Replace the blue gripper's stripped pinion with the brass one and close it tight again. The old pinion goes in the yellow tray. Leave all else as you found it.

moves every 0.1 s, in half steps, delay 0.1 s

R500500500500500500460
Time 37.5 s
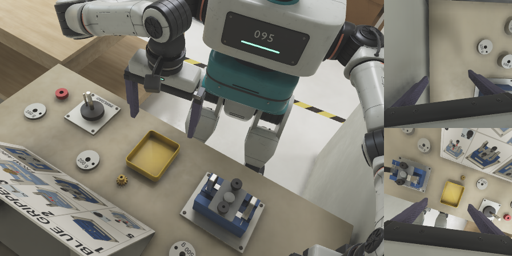C552 R499634360500600500406500534128e449599405 L573651277500600500406500534128e612610335

R506500496500510500460e503492497
R515500491500524500460e505478498
R526500485500548500500e512450498
R532500481500574500460e515422506
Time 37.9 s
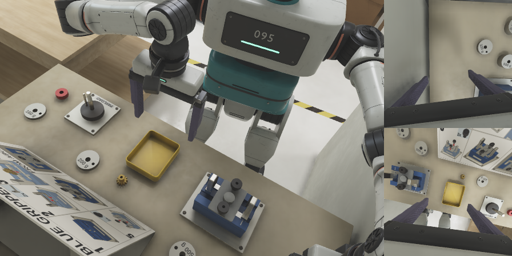C552 R502634358500600500415499552103e450593404 L573651277500600500406500534128e612611335

R533498479500590500460e520426504
R534498480498596499460e525452493
R534500480498598499475
R534500480499598497500
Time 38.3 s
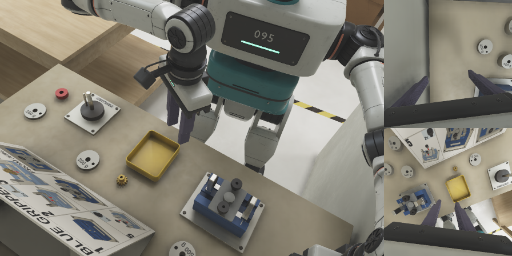C552 R510634354499600500469499595038e456582403 L573651277500600500406500534128e612611335

R533500479501598498500
R533500479500598500500
R534500480500598500500e530476484
R534500480498598499500e531474487
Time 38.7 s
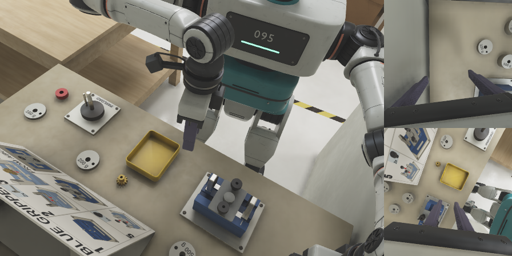C552 R517634349500600501542499591038e462577399 L573651277500600500406500534128e612610335

R533500479498598499500e531478487
R533500477500598500500e534480486
R534502480500598500500e537480485
R534502480498596499500e536480487
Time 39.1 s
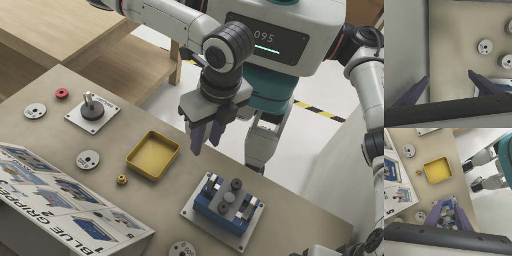C552 R525634345500600501593500538038e470573396 L573651277500600500406500534128e612611335

R533504479500596500500e536482487
R533504479500598500500
R534506480500598500500
R534506480500598500500e537494485
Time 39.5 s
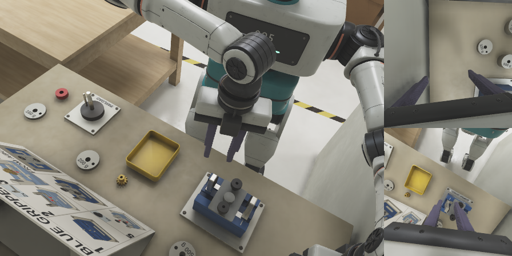C552 R533635340500600501590500457038e479569393 L573651277500600500406500534128e612610335

R533508479500598500500
R533512479499598502500
R532516481499598502500
R529520482498596499500
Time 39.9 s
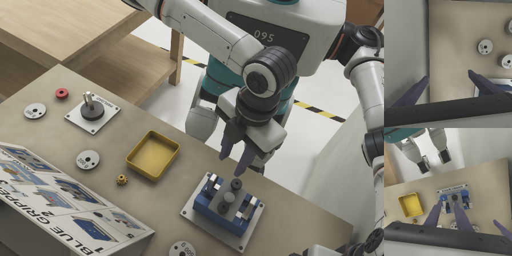C552 R540638336500600501545501411038e488568390 L573651277500600500406500534128e612610335

R523524486498584499500
R517530490500566500500
R512530492500542500500
R504524495500518500500
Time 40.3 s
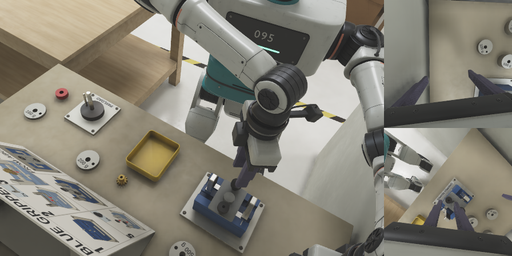C552 R544644334500600500496500400038e493568388 L573651277500600500406500534128e612610335

R502514501
hold
hold
hold
hold
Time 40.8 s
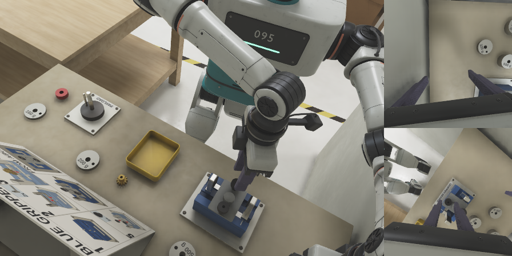C552 R544646334500600500494500400038e493568388 L573651277500600500406500534128e612610335

R498508499
R498518499
R499526497
R499528497
R500522500
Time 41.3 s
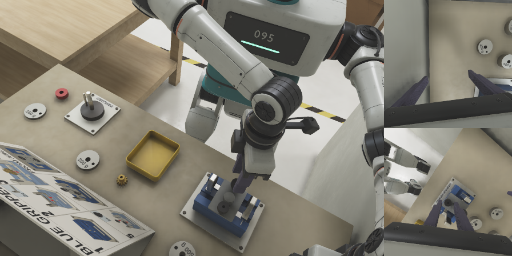C552 R544651333500600500494500400038e493571387 L573651277500600500406500534128e612610335

R500514500
R500508500
hold
hold
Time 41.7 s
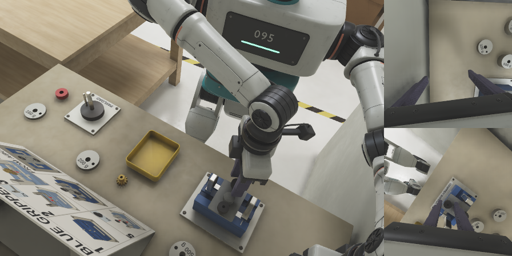C552 R544653333500600500495500400038e492571387 L573651277500600500406500534128e612610335

R500500500498500499462
hold
hold
hold
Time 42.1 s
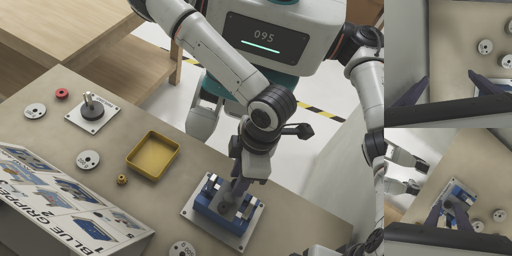C552 R543653333500600499494499400038e492571387 L573651277500600500406500534128e612610335

hold
hold
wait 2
R501498498500456500500
R501498498500412500500
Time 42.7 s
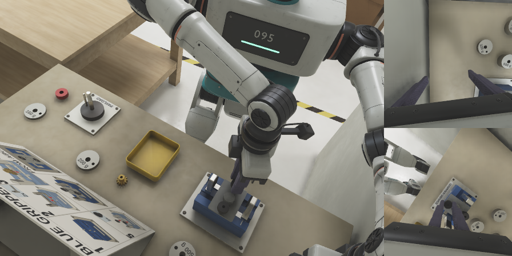C552 R544653334500600500499500400025e492572386 L573651277500600500406500534128e612610335

R500498500500398500500
R500498500500396500500
R500498500500396500500
R500498500500396500500
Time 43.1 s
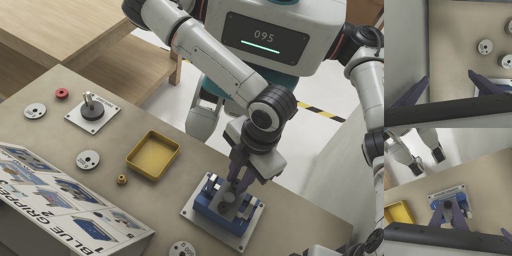C552 R544653333500600500569500428025e489577385 L573651277500600500406500534128e612610335

R500498500500396500500
R500498500500396500500e494512498
R500498500498396499500
R499498502498396499500
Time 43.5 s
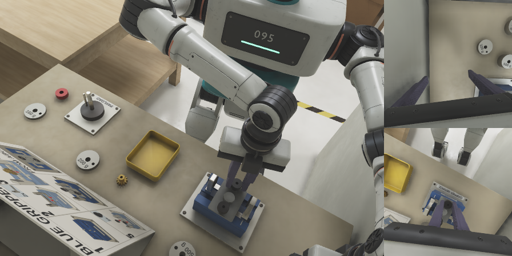C552 R544653333500600500600500498025e488580384 L573651277500600500406500534128e612611335

R497498501500396500500
R497498501500396500500
R497498501500396500500
R497498501500396500500
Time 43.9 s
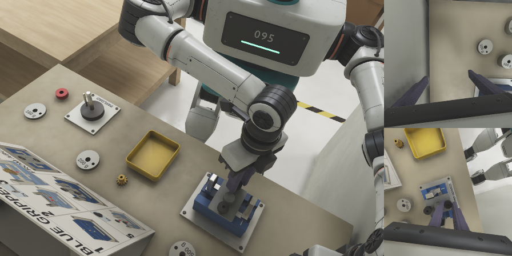C552 R544653333500600500571500570025e487584383 L573651277500600500406500534128e612610335

R497498501500396500500
R498498499499396502500
R496498498497396501500
R496498498498396499500e496504500
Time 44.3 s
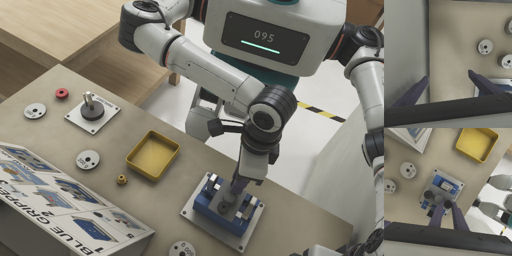C552 R544653334500600500500500600025e486588382 L573651277500600500406500534128e612610335

R496498498498396499500
R496498498497396501500
R496498498497396501500
R496498498497396501500
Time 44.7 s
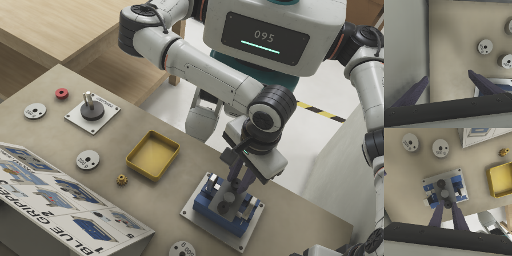C552 R544652334501600501429500570025e486590381 L573651277500600500406500534128e612611335

R497498497497396501500
R497498497498396499500
R497498497498396499500
R499500497498402499514
